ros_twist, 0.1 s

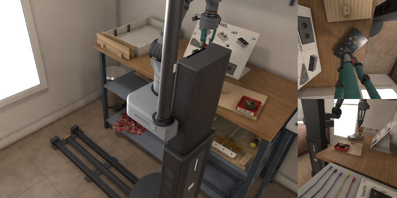R 170 -438 1073, 0 -1 -100, -74 67 0, 31. Base. Camera -543 791 1745, 54 -59 -60, -72 -70 5

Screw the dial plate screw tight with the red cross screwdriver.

twist: {linear: {x: 0.000, y: 0.000, z: 0.025}, angular: {x: 0.00, y: 0.00, z: 0.13}}
gripper: {position: 0.000}
cmd_vel: {linear: {x: 0.000, y: 0.000}, angular: {z: 0.00}}
